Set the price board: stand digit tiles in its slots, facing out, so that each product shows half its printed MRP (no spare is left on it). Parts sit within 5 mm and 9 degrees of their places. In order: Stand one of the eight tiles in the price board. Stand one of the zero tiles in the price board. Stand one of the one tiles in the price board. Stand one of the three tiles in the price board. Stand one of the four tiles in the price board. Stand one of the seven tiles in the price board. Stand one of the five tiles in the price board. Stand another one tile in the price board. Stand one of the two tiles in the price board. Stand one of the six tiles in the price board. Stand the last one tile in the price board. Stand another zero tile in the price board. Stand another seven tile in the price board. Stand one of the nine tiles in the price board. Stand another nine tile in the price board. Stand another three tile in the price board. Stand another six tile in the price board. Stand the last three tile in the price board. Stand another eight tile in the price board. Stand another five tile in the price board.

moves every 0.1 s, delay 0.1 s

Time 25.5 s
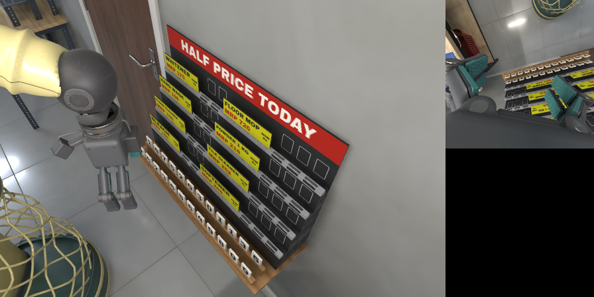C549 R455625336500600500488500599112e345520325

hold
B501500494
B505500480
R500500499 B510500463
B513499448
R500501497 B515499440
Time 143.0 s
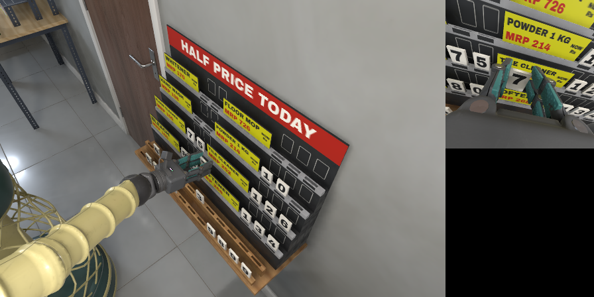C549 R488689397574526562564503423039e409613265

R545483458503500498500e487518470
R544484458503500498500
R544483458503501498500
R544483458503501499500
R544483458503500499500
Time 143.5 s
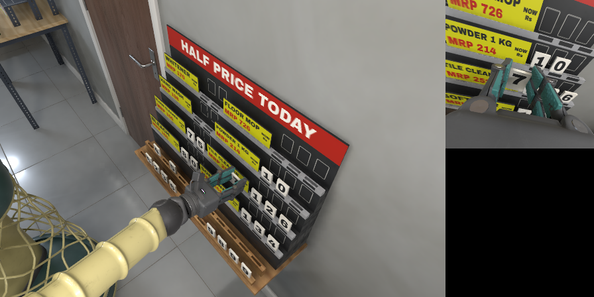C549 R512681374575521563564505423039e403623250

R543484460
R541486462501500498500
R537488471
R535490479501501499500
R531494492
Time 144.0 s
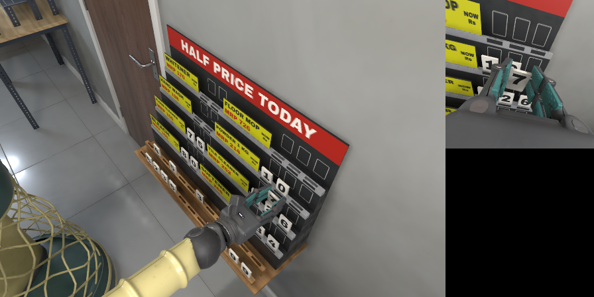C549 R535673353575518564564505424039e401638244

R526498503
R520500511
R514501512
R508501509
R504500505
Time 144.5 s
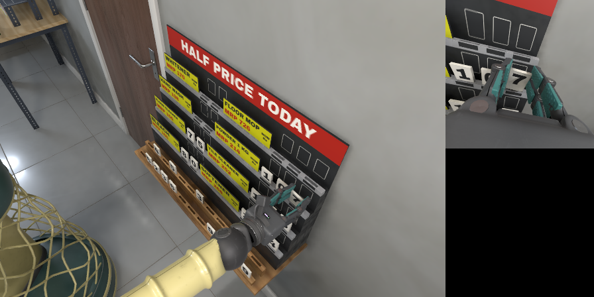C549 R549672354575518564564506423039e406645252

hold
hold
hold
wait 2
R500501500
R500503500
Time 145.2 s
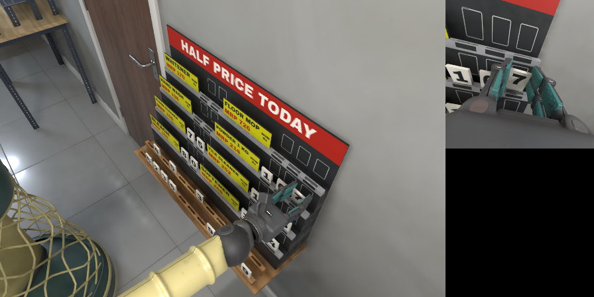C549 R550672355575517563564506423039e407645254

R499504499
R498503499
R499502499
R500502500498500501500
R502503501496500503500
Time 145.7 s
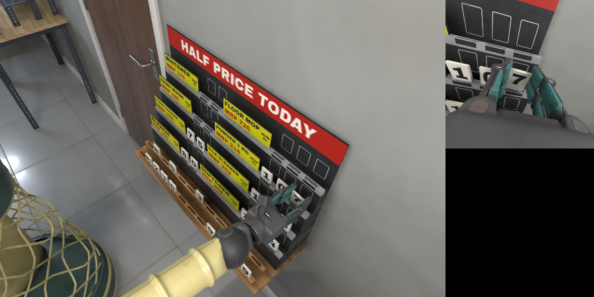C549 R549674354575517563564506423039e407646253

R502503503493500505500
R502504504492499505500
R502503504492499505500
R502504503492500504500
R501503502
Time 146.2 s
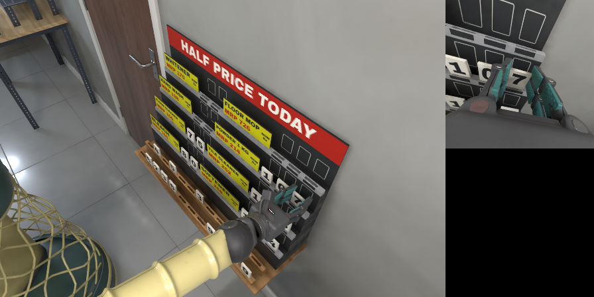C549 R550676355573529562564502423039e409632259

R500503502497500501515
R500501500499500501505
hold
hold
hold
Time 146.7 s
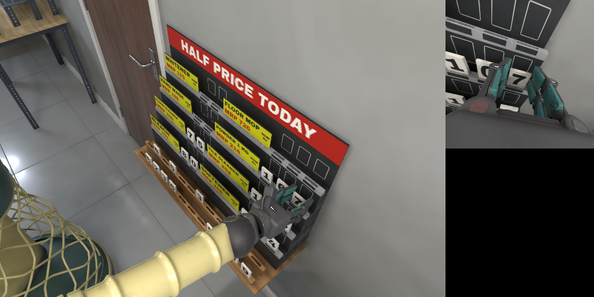C549 R551677356572534560564500423044e410626262

hold
hold
hold
hold
R495498497
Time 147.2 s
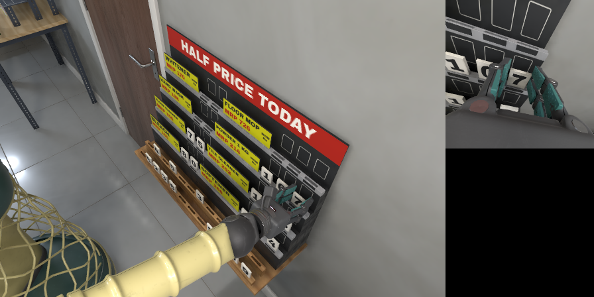C549 R551677356572534560564500423044e410626262

R489497492
R482496486
R477498482
R474510480
R472523480
